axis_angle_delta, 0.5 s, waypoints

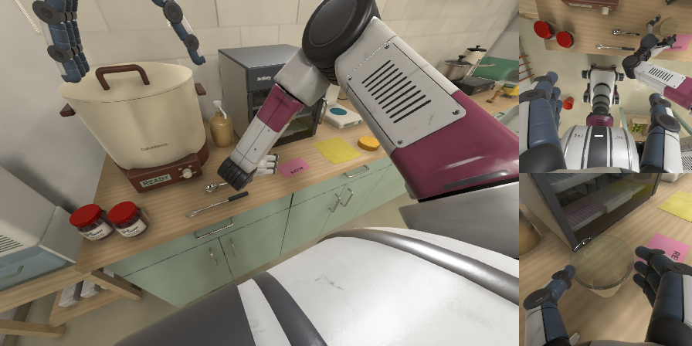R 593 -253 53, 63 -59 -50, -68 -73 0, 86, tips 0 -54 145, 23 50 146, 0 50 146, -23 50 146. L 460 -5 417, 0 0 -100, 0 -100 0, 126, tips 0 76 145, 23 -74 147, 0 -74 147, -23 -74 147. Camera 140 -35 468, 65 -30 -70, -42 -91 0

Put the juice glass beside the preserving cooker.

right position: 0.1 -0.1 -0.2; rotation: 0.68 -0.08 0.73 0.1; gripper: 7.4; thumb: 0.0 0.6 0.0; index: 0.0 -0.6 0.0; middle: 0.0 -0.6 0.0; ring: 0.0 -0.6 0.0
left position: 0.0 0.0 0.0
